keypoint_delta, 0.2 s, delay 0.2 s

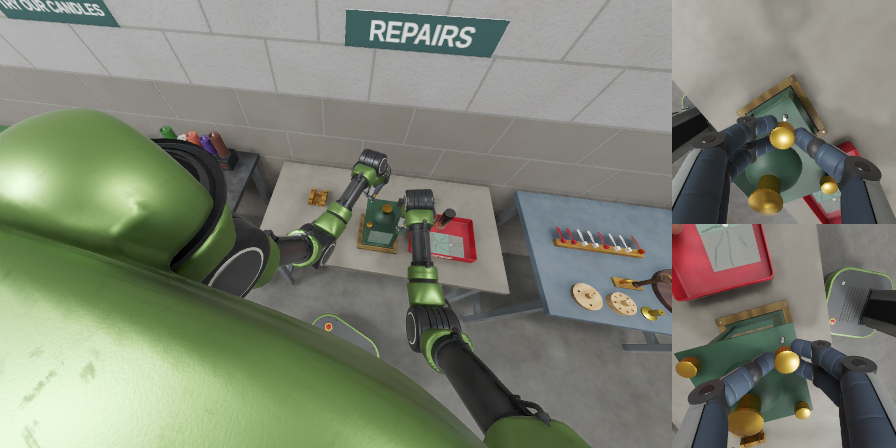R 261 781 428, -2 100 -7, -32 -7 -94, 14, tips 0 -16 145, 12 15 146, -12 16 146. L 161 781 571, -5 100 -5, 74 7 67, 15, tips 0 17 145, 12 -15 145, -12 -15 146. Base. Camera 1018, 0 88 48, 100 0 0

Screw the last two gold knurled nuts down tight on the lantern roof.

R503510501495499487503501513t500510496i500493498m500489496 L502510499489498490510500509t500490497i500508497m500509497 B500500500
